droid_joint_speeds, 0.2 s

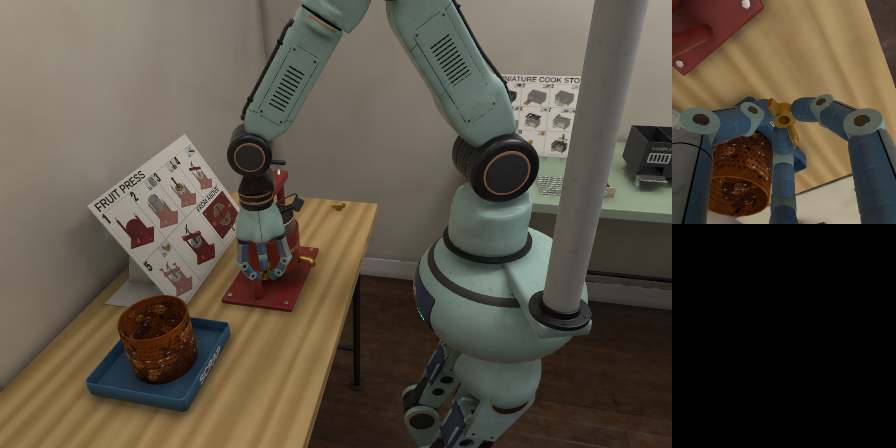R joints -4 23 120 0 32 -97, 418 30 966, 1 0 -100, -19 98 0, 13, tips 0 -15 145, 14 7 146, -12 6 145. Torso joints 322. Base. Camera 291 763 1506, -2 -86 -51, -100 3 -2

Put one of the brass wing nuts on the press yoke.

[0.17, -0.35, -0.23, 0.00, 0.61, -0.05, 1.00, 0.000, 0.000, 0.000, 0.000, 0.000, 0.000, 0.000, 0.000, 0.000, 0.000, 0.000, 0.000, 0.00]
